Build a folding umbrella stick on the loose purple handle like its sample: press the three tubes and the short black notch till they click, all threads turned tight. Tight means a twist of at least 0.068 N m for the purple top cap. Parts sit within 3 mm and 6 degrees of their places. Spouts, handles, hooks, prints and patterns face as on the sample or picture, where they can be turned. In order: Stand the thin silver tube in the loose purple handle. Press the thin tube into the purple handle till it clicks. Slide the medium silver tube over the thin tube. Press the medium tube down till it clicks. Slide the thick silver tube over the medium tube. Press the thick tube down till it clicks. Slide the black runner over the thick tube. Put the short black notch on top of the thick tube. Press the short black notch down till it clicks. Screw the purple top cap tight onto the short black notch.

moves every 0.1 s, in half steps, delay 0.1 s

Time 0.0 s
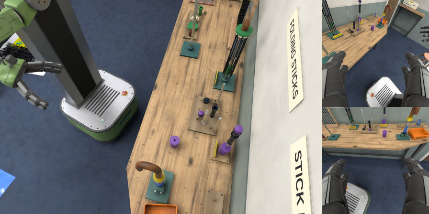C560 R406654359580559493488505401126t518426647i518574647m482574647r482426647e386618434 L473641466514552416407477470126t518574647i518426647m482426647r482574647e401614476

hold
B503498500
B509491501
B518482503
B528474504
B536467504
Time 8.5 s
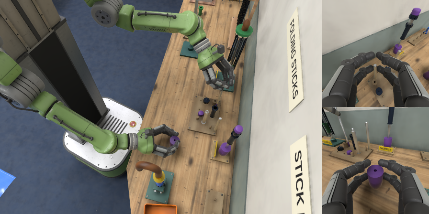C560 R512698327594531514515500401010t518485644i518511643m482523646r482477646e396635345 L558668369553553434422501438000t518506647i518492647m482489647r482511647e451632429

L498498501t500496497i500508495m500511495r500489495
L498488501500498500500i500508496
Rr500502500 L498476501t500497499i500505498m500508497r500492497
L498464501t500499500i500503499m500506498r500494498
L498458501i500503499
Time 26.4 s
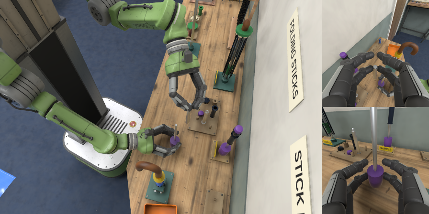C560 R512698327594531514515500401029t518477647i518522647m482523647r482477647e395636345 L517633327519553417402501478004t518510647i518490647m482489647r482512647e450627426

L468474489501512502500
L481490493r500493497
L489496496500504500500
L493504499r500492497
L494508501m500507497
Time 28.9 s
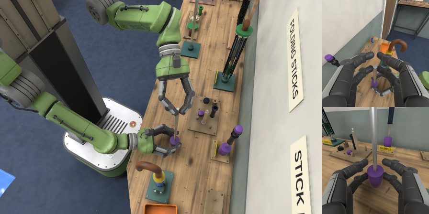C560 R512698327594531514515500401029t518477647i518522647m482523646r482477647e395636345 L512641326513553417401500484004t518510647i518490647m482489647r482511647e448628427

L498552501
Rr500510497 L498558501
Rm500491498 L498560501
L498558501502500499500
L498552501m500511495
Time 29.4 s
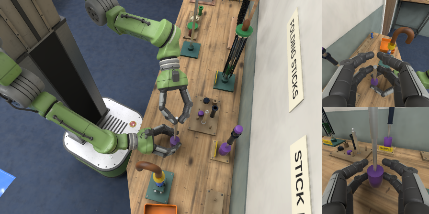C560 R512698327594531514515500401029t518477647i518522647m482523647r482477647e395636345 L512656326513554417401500485004t518510647i518490647m482489647r482511647e447630429

L500544500
L500530500
L498520501r500489496
hold
hold
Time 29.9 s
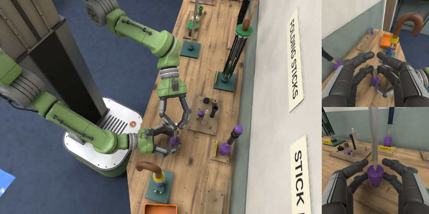C560 R512698327594531514515500401029t518477647i518522647m482523647r482477647e395636345 L512662325513554417401501485004t518510647i518490647m482490646r482511647e446631429

Lm500511496
Lr500488496
Lt500503500i500497500m500508496r500491496
L498500501500502500500t500509500i500491500m500502496r500498496
Lt500510500i500490500m500498496r500501496
L500498500500502500500m500497497r500503497
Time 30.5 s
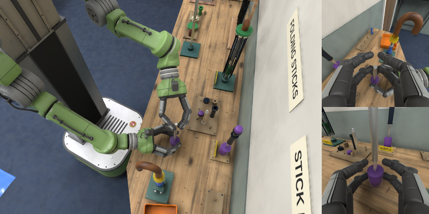C560 R512698327594531514515500401029t518477647i518522647m482523647r482477647e395636345 L512662325513554417401500485019t518518647i518483646m482488644r482512645e446631429

Lm500496499r500504499
Lm500495501r500506501
Rm500491497 Lm500494503r500506503
L498488501r500505503
L498476501500498500500m500497502
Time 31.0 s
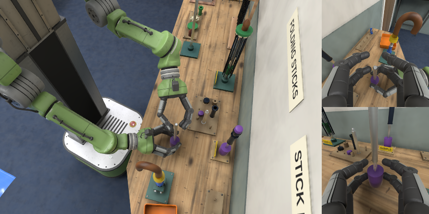C560 R512698327594531514515500401029t518477647i518522647m482523646r482477647e395636345 L512661325512554417401500486025t518521647i518479647m482481646r482519646e447631429

L498470501
L499472503
L504478503
L507486501
L512492501
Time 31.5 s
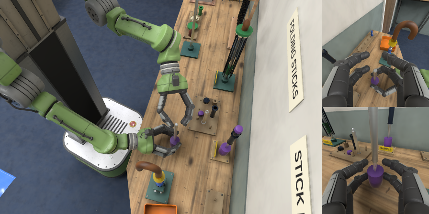C560 R512698327594531514515500401029t518477647i518522647m482523646r482477647e395636345 L513655326513554417401500485025t518521647i518479647m482480646r482520647e447630428

Rm500490498 L514496502
L515498504
Rr500509497 L517500503
L512502501
L505504502
